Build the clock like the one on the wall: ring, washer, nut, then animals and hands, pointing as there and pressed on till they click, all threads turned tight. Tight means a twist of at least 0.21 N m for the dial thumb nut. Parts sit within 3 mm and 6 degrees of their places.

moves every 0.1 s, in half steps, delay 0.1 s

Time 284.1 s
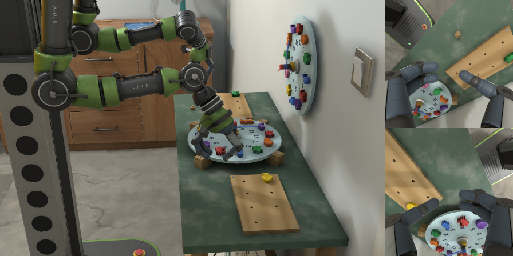C526 R514660526501600500409501542034t500474630i512525631m488525631e413602516 L506649643500600500567500574035t500526630i512475630m488475630e408602630

hold
hold
hold
hold
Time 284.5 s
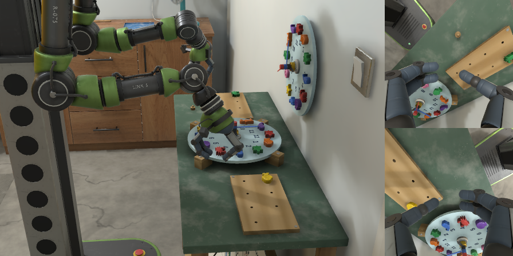C526 R514660526501600500409501542034t500474630i512525631m488525631e413602516 L506649643500600500567500574035t500526630i512475630m488475630e408602630

done
